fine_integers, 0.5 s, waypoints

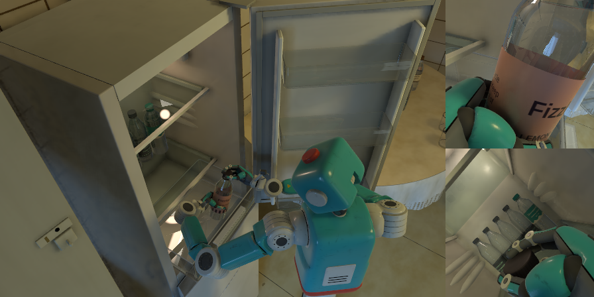R 291 277 1272, -26 92 27, 96 27 3, 14, tips 9 18 81, 16 39 81, 3 45 82, -6 27 40, -14 26 37. L 285 297 1135, 0 -87 -50, -100 -1 1, 47, tips 10 -3 82, 12 -62 83, 2 -58 84, -9 -60 81, -19 -61 72. Camera -506 291 2143, 73 -1 -69, -8 -99 -7
29074,27745,127220,-8132,-11144,-11254,1419,906,1797,8131,1591,3891,8093,272,4522,8231,-626,2736,4036,-1366,2570,3689,28470,29668,113473,15957,-15656,9067,4688,1005,-291,8198,1250,-6154,8342,241,-5784,8373,-934,-5997,8148,-1888,-6052,7152

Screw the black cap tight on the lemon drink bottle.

28991,27672,127179,-9202,-10448,-12117,0,1689,5548,5516,1394,3209,7854,328,2241,6765,-636,2852,3863,-1374,2570,3517,28863,29900,113615,20871,-12463,13336,3181,1176,-4867,6555,1323,-4631,8436,281,-3960,7907,-923,-5238,8138,-1714,-5629,7264
